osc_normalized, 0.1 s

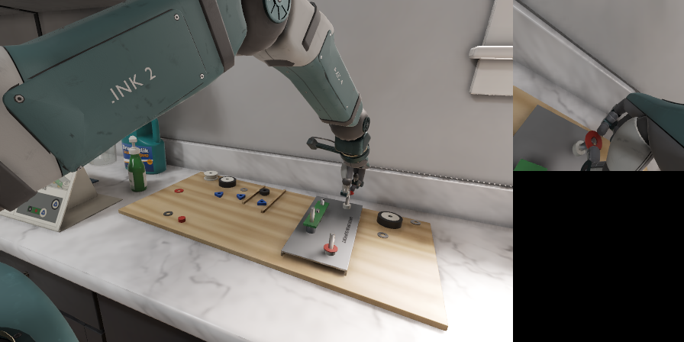R 789 -45 67, 0 0 -100, 100 -8 0, 11, tips 17 28 107, 18 64 108, 7 45 63. Base. Camera 103 -232 362, 76 55 -34, 60 -80 3

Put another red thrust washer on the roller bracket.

[0.002, -0.004, 0.000, 0.000, 0.000, 0.000, 1.00, -0.003, -0.009, 0.003, -0.003, 0.010, 0.003, 0.000, 0.000, 0.000, 0.000, 0.000, 0.000]
